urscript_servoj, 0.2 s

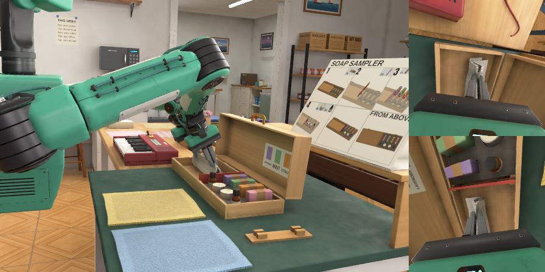R joints 112 -6 -115 83 -91 65 0, 624 147 76, 44 0 -90, -90 1 -44, 4. L joints 100 61 -100 112 73 -70 -35, 625 315 74, 44 -1 -90, 90 -1 44, 5. Torso joints 454. Base. Camera 153 -957 379, 36 92 -17, 93 -36 5
servoj([1.9625, -0.1076, -2.0142, 1.4421, -1.5898, 1.1285, 0.0055]) # right
rq_move(245) # right
servoj([1.7397, 1.0572, -1.7531, 1.9557, 1.2658, -1.2261, -0.6169]) # left
rq_move(245) # left
set_torso([0.454])
set_base([0.000, 0.000, 0.0000])

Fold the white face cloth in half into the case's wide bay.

servoj([1.9691, -0.1042, -2.0023, 1.4165, -1.5751, 1.1403, -0.0278]) # right
rq_move(250) # right
servoj([1.7523, 1.0445, -1.7398, 1.9302, 1.2865, -1.2393, -0.6363]) # left
rq_move(248) # left
